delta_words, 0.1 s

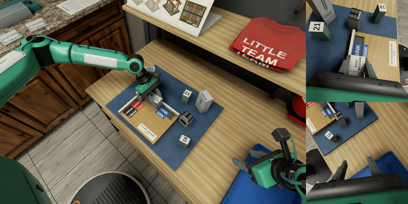R 271 516 99, -17 89 42, 93 0 37, 58. L -9 616 386, 42 82 -40, -68 0 -73, 37. Base. Camera 691, -4 85 53, 100 5 0

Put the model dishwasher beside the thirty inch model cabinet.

R right 0 L down 1 tipaway 0 open 13 B500500500
